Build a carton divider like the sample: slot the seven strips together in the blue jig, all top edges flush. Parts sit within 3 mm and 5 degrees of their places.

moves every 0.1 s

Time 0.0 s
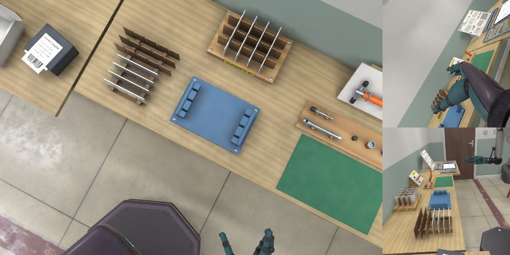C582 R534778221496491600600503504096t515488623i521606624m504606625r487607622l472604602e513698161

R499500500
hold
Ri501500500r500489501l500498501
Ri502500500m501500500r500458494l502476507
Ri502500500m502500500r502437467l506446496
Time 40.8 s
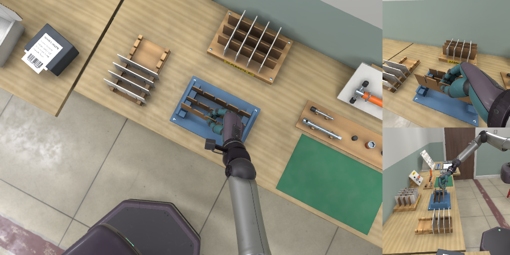C582 R514818302448580529545497589000t515540625i524555625m506554626r490541562l478539556e538737184

hold
Rt499504499i499498500m500497498
hold
hold
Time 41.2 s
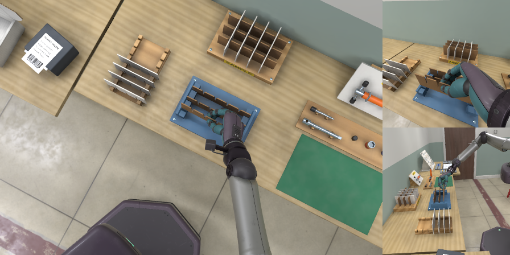C582 R514818302448580528544497590000t515540625i524555626m507554625r490541562l478539556e538738183

R499500500
R499502500
R499505500
R499507500
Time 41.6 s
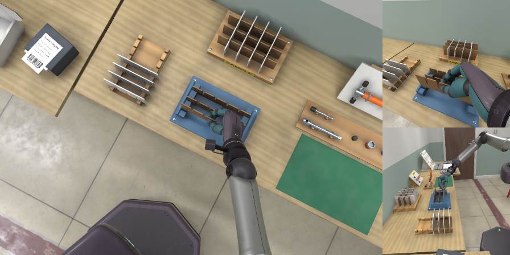C582 R514819302448580529544496590000t515540625i524555626m507554625r490541562l478539556e538739184

R500507499
R500507499
R501506498
R502505498
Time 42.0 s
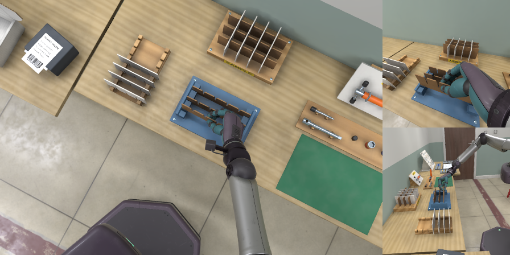C582 R515822302448580529544496590000t515540625i524555626m507554625r490541562l478539556e538741184

R502503498
hold
hold
R500500499
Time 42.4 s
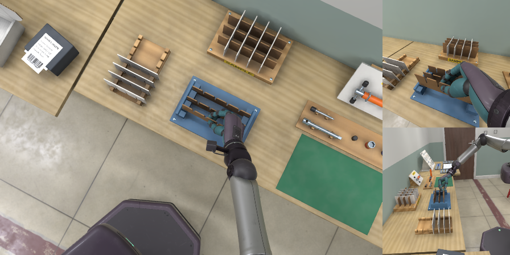C582 R515823302448580528544497590000t515540625i524555626m507554625r490541562l478539556e539742184

hold
hold
R501500498501498501500
R501500498
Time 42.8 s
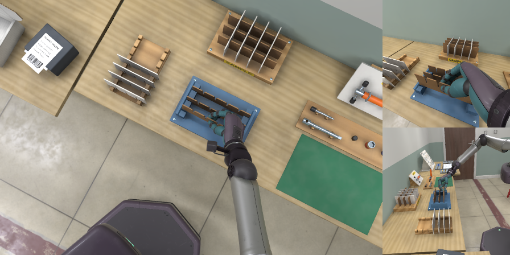C582 R515823302447580528543496590000t515540625i524555626m507554625r490541562l478539556e539743183

R501501498
R499501499499499499500
R498503500499499498500
R498504500498500497500
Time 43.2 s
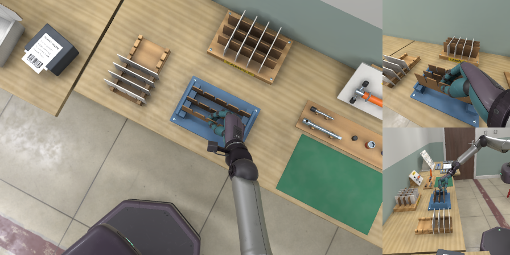C582 R515824302447580527541497591000t515540625i524555626m507554625r490541562l478539556e539745182

R498503500499500497500t500505499m499498500
R499502500
hold
hold
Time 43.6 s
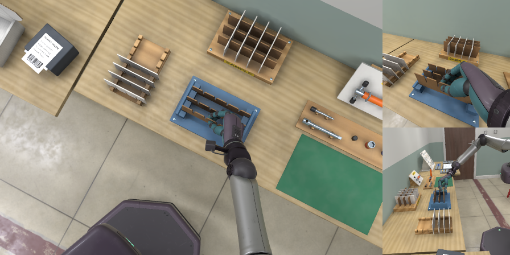C582 R515825302449582526541496591000t515540625i524555626m506554626r490541562l478539556e539743185

hold
R499499499
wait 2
R499503499500500499500
R498506499500499498500
R498510499500499497500
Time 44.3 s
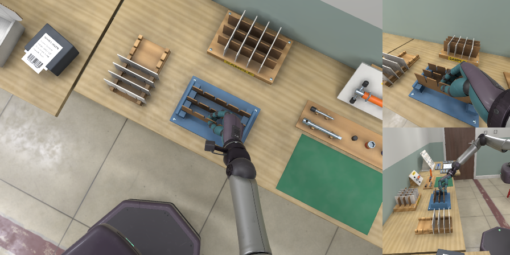C582 R515825302450582526541496591000t515540625i524555626m506554626r490541562l478539556e539742185

R499512499
R499511500
R499509500
hold
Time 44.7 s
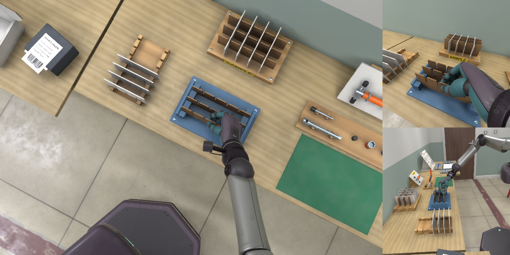C582 R515829302451583526541495591000t515540625i524556626m506554626r490541562l478539556e539743187

R499503499
hold
hold
R500501499500500501500
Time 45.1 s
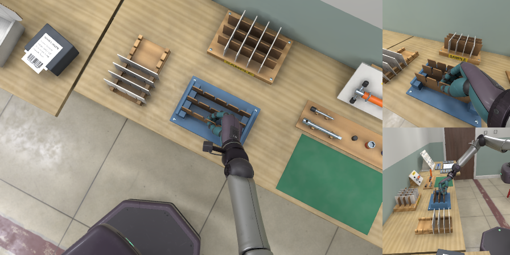C582 R515830302451583526541495591000t515540625i524556626m506554626r490541562l478539556e539744187

R501501499501500502500
R502502498502500503500
R502503498502500504500
R502502498502500504500
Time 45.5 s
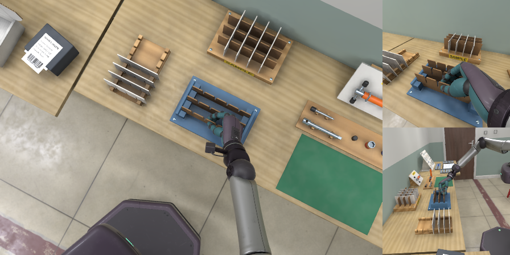C582 R515830302449581528541495591000t516540625i524556626m506554626r490541561l478539556e540749184

hold
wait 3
Rt499502499i500499499m500499499
Rt499500500i500499500m500499500
Rt500498500i500502500m500502500
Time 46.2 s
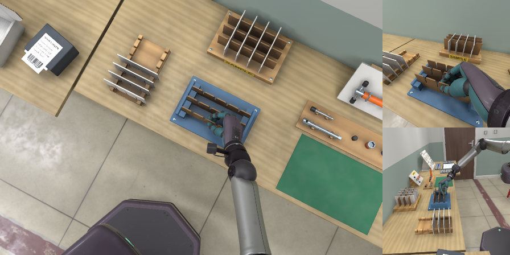C582 R515830302447580528541495591002t516539626i524556626m506554626r491541561l478539556e540752183

Rt500496500i500505500m500505500
Rt500492500i500508500m500509500r500500502l500500501
Rt499494499i500505500m500510500l500500502
Rt499497499i500501500m500510501r500498504
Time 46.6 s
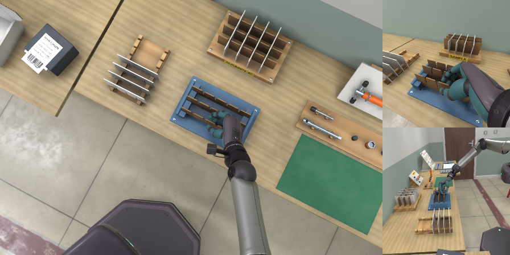C582 R515830301447580528541495591012t516532625i524562626m506556624r491541561l478539557e540752183

R501502500m501511502r499498505l500500502
Rm501511502r499499505
Rm501512503r499500505l501500501
R501498501m501512503r500500505l501500501
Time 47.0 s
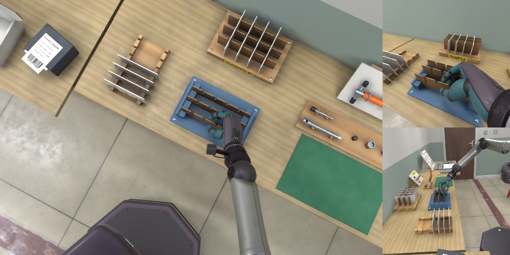C582 R515830301448581528541495591013t515532625i524561626m506559623r490539564l479539559e540751183

R501490501r500501505
R496477505m501512503r500501505
R488461512r500501502
R473457524500500500500m501509503r500500499
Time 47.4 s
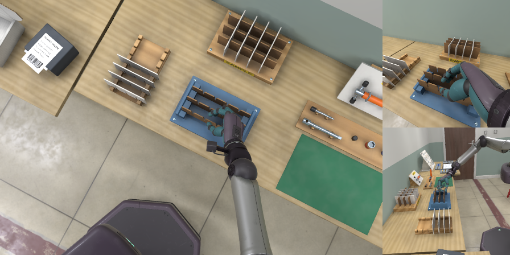C582 R514822303447580528541495591019t515532625i524561626m507570626r490540569l479539559e539746183

R457466536498501500500m500496500r500500498
R444480547497502499500m499491499r500500498
R438490553497502499500r500500498
R437495555498503499500
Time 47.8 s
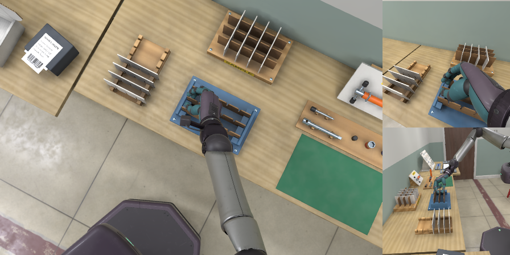C582 R496816319448581526543498590015t515532625i524561626m506562626r490540567l479539559e529724207

R437496555498503499500
R440499552498503498500m500499500
R444504548
R455510538499502499500
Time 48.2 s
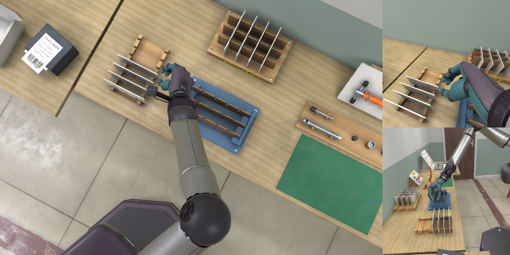C582 R476816337449582526545500589014t515532625i524561626m506561626r490540566l479539559e507713234

R470515525
R485516512
R494512504500501499500
R498507500
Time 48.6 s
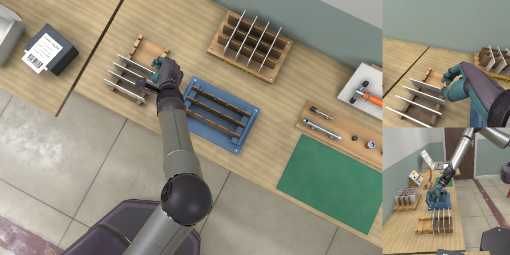C582 R471821342450583526546500589014t515532625i524561626m506561626r490540566l479539559e498715244

hold
hold
hold
R500499499
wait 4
R501499498
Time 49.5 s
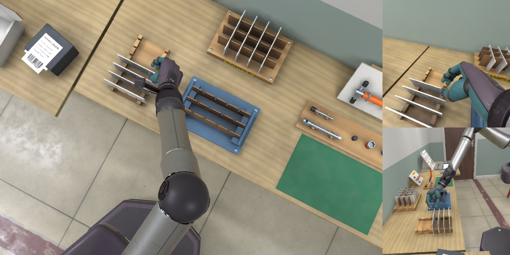C582 R470822342450583526546500589014t515532625i524561626m506561626r490540566l479539559e496715245

hold
hold
hold
R498505499
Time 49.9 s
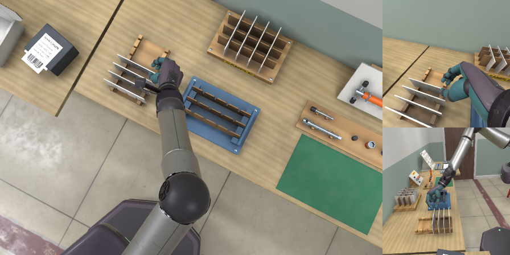C582 R470822342450583526546500589014t515532625i524561626m506561626r490540566l479539559e497715245

R498511500500500499500
R498515500
R498515500
R499515498
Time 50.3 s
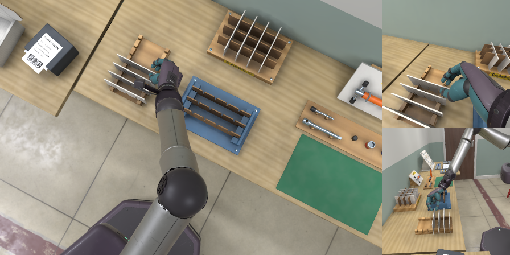C582 R470827342451583526546500589014t515532625i524561626m506561626r490540566l479539559e495717247

R500513498
R500509499500500500500
R500504499
hold
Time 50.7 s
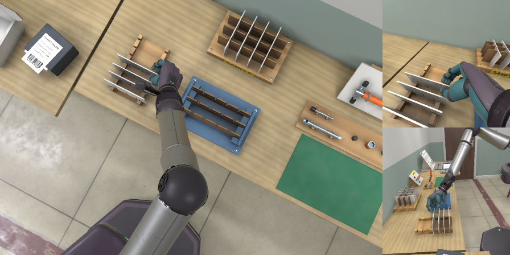C582 R470830342451583526546500589014t515532625i524561626m506561626r490540566l479539559e496720249

hold
hold
Rt500506500i500494500m500494500
hold
Rt500506500i500493500m500494500
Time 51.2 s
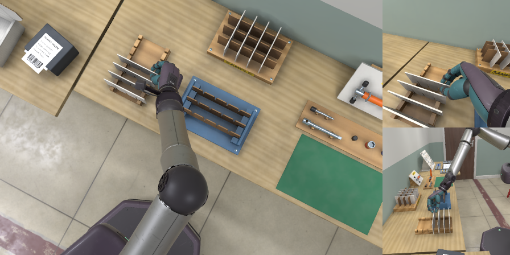C582 R470830342451583526546500589004t515537625i524556626m506556626r490540566l479539559e496720249

Rt500506500i500493500m500494500
Rt500505500
Rt500503499i499497499m500498499
R500495499t501508496i498497498m500497497r500500498l500500499
